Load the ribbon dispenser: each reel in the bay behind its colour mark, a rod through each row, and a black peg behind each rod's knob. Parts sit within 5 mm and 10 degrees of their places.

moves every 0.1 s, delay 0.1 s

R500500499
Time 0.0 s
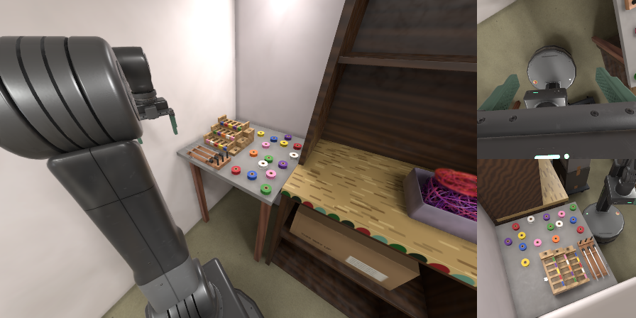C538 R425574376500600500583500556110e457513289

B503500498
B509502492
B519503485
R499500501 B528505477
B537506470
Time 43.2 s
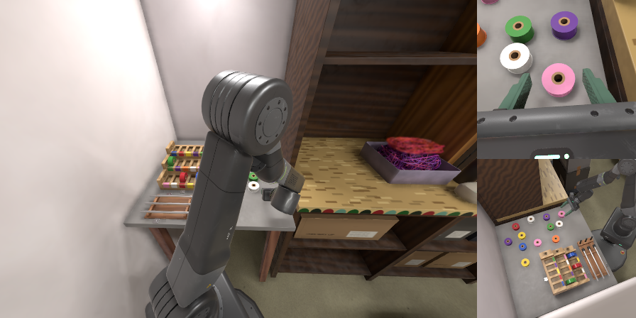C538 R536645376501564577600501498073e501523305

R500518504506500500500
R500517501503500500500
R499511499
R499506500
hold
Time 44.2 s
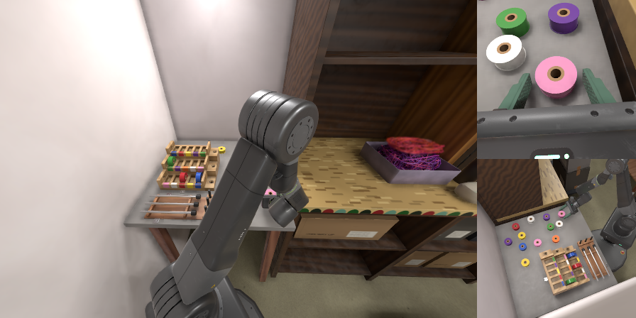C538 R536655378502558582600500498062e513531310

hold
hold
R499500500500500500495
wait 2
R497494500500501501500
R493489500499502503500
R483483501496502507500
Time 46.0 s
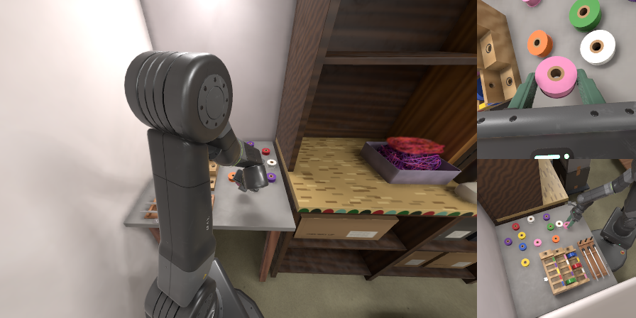C538 R499637383481575564585545473056e478516301

R457488506492506516500
R457488506491505516500
R457489505491505516500
R457490505490507515500
R457491506489508513500
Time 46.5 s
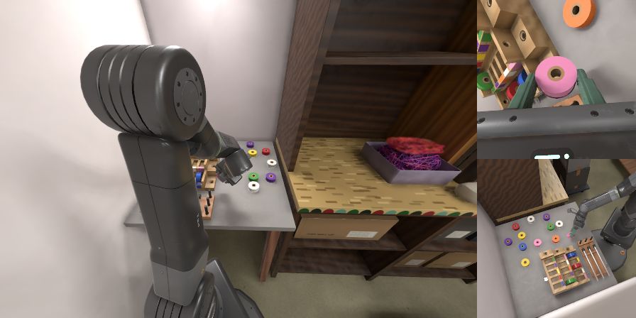C538 R475631386464576554565561456056e471515298

R457491506488508511500
R457492505487509509500
R458493505486510508500
R458494505486510507500
R458495506486509507500
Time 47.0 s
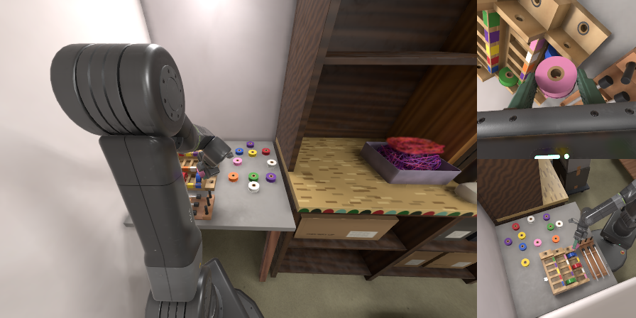C538 R452627390457580541544559432056e465515298

R458496505486509508500
R458497506485510508500
R458498506485510507500
R458501506486510507500
R459504506486510508500
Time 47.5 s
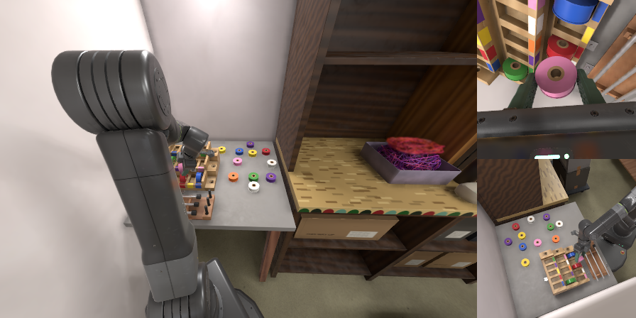C538 R429625393453584526523541412056e458517305

R460508506486509508500
R463513506486509507500
R471518505487508506500
R481520504489507505500
R491515502493505504500
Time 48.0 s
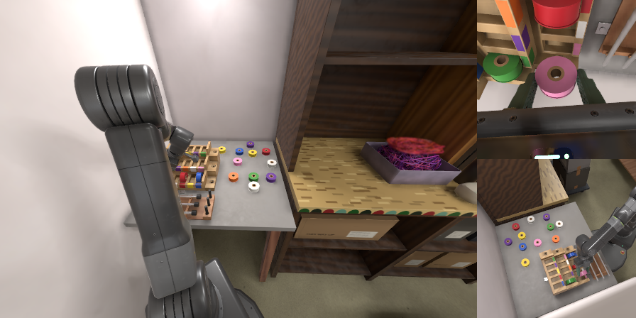C538 R409631397446583513503517401056e451522318

R497507500
R500502499500501501500
hold
hold
R500499499
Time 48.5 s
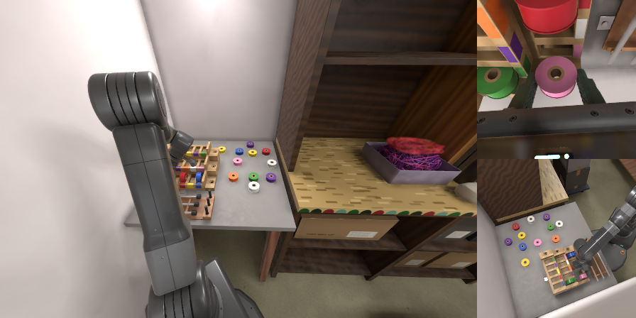C538 R406636398443581510497511401056e449525322

hold
hold
R501498498
hold
R501499498
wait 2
R501504499
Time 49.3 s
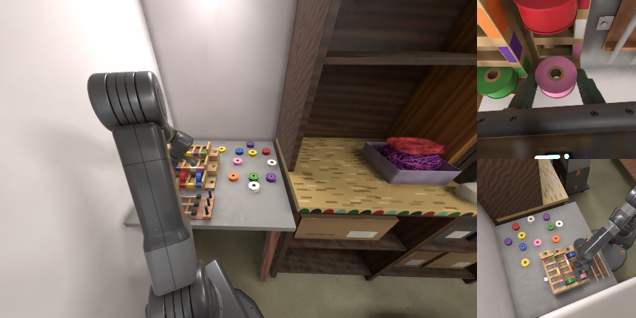C538 R406636397443581510497511401056e449525322

R501510500
R501515501
R500517501
R500513500
R500507500500500500510
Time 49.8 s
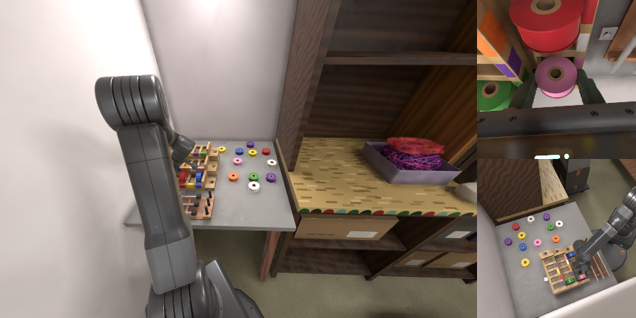C538 R406643398443581510497510401056e448528327

R501502499500500500504
R500500499
R500499499
hold
hold
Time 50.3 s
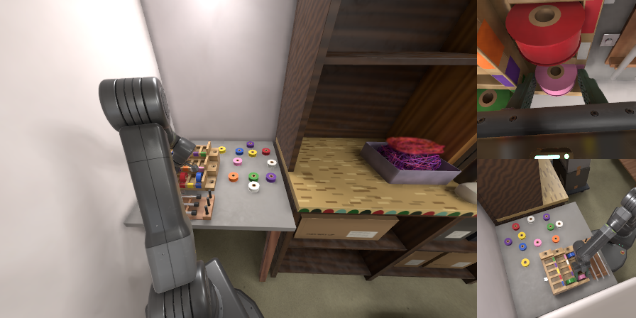C538 R406644398443581510497511401060e448528328

hold
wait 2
R502494498
R504487498
R509479496502498499500
R514474496505495498500
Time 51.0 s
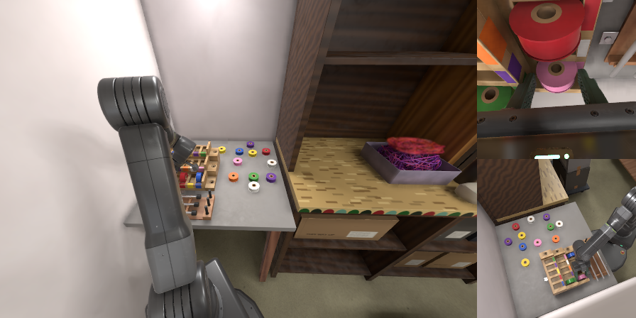C538 R407642398443581510497510401060e449527326

R521476495509492497500
R526482496512490495500
R529488495513489494500
R532491496514489494513
R533494495514489494500
